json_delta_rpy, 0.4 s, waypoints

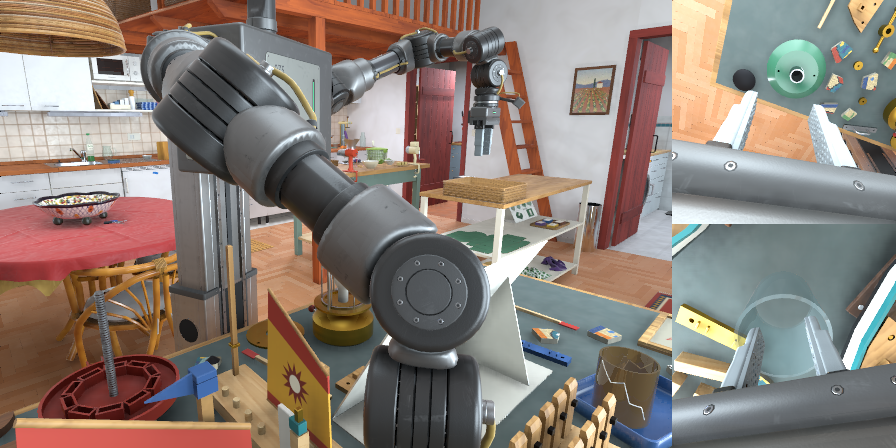R 574 -532 92, -1 0 -100, -91 -41 1, 42. L 479 493 403, 0 0 -100, -22 -98 0, 52. Base. Camera 633 -783 490, -42 87 -24, 90 44 0

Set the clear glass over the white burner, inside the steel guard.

{"right": {"position": {"x": -0.1, "y": -0.2, "z": -2.7}, "rotation": {"roll": 0.1, "pitch": -0.4, "yaw": 0.0}, "grip": 0.54}, "left": {"position": {"x": -0.7, "y": 0.0, "z": 0.2}, "rotation": {"roll": 0.0, "pitch": 0.1, "yaw": 0.0}}}
